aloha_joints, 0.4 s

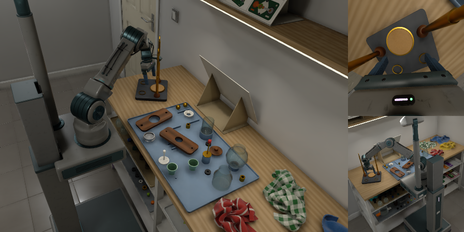R joints -28 54 24 75 -35 59 -67, 552 388 96, 11 -13 -98, -77 -64 0, 102. Torso joints 601. Base. Camera -140 -964 1024, 43 65 -63, 86 -51 7
[-0.487, 0.951, 0.425, 1.302, -0.613, 1.035, -1.170, 0.93, 0.601, 0.000, 0.000, 0.000]

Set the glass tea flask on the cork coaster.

[-0.577, 0.756, 0.385, 1.664, -0.631, 0.930, -0.907, 0.93, 0.601, 0.000, 0.000, 0.001]
